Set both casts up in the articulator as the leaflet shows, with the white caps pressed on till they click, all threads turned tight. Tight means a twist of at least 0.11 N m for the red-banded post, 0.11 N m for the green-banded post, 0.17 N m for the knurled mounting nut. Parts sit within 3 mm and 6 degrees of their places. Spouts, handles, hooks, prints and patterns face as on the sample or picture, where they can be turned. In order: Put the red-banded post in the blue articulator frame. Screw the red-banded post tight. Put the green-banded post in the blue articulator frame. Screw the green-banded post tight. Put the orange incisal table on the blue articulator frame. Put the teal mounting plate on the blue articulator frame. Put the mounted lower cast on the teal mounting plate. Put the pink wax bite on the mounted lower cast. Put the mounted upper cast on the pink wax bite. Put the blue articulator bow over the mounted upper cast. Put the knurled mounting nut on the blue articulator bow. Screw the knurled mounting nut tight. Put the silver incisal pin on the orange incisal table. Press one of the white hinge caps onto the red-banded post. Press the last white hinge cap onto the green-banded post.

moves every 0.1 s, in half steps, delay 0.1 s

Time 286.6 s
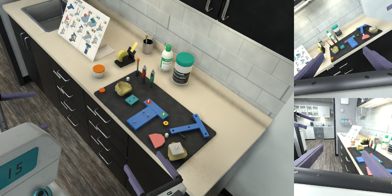C547 R514704367448507585585513550128e537771291 L417686405575534557546535418128e311706393

hold
R500496500 L500496500
R500486500e500486500 L500486500e500486500
R500470500e498470500 L500472500e500470502
R500458500e500458500 L500458500e500458502
R500450500e506450501 L500450500e499452494
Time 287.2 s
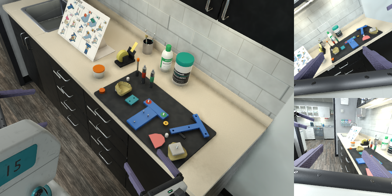C547 R514699367448507585585513550128e537767291 L417681405575534557546535418128e311703393

R500450500e506452501 L500450500e499452492
R500456500e502456500 L500456500e500458496
R500462500e498462500 L500460500e500462500
R500462500e498462500 L500462500e500462502
R500460500e500460500 L500460500e500460502
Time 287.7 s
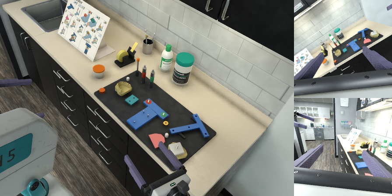C547 R514686367448507585585513550128e538755291 L417669405575534557546535418128e311690392

R500462500e498462498 L500462500e500462502
R500460500e498460500 L500460500e500460502
R500458500e500458500 L500458500e500458500
R500462500e498462498 L500462500e500462502
R500474500e492472497 L500474500e503470510
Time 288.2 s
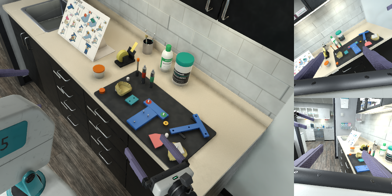C547 R514675367448507585585513550128e538744291 L417657405575534557546535418128e311679392

R500488500 L500488500
hold
hold
hold
hold
R500508504494502497500
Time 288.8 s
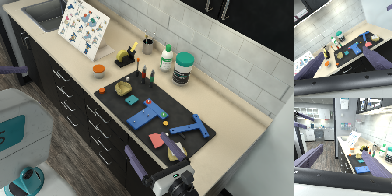C547 R514673367448507585585513550128e537740291 L417655405575534557546535418128e311675393

R503516508487504493500
R505524511481508490500
R510530513474510487500
R509534511470512485500
R509534511470512485460
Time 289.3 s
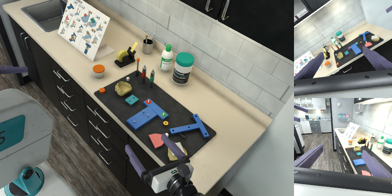C547 R515678369454523586589514544128e541734287 L417655405575534557546535418128e311675393

R507532511470512483460
R509530509470512483460
R511530507470514485460
R509530507470514485460
R509528507470512485500
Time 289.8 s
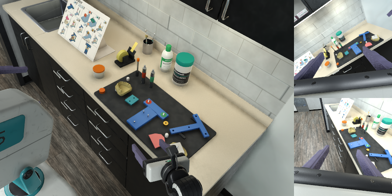C547 R517687372469552579595511530088e549718285 L417655405575534557546535418128e311675393

R509528507470512485500
R509528507470512483500e513442521
R511526507472514483500e510436515
R511526505472514483500e506438519
R511526505472514485500e502444530
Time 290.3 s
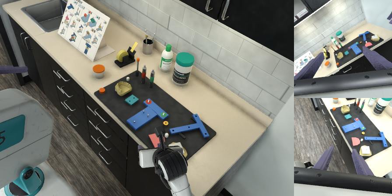C547 R520695374488576564599502515061e552702291 L417655405575534557546535418128e311675393

R511526505472514485500e500450536
R511528505472514483500e495452539
R509528505472512483500e493452539
R511526507474512485500e492456533
R509522505480510488500e491466527
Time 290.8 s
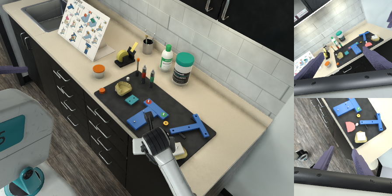C547 R523702375508591541599490504061e552688301 L417655405575534557546535418128e311675393

R506516501485508492500e492476521
R502508502493504495500e495484511
Re498494502
R500500500
hold
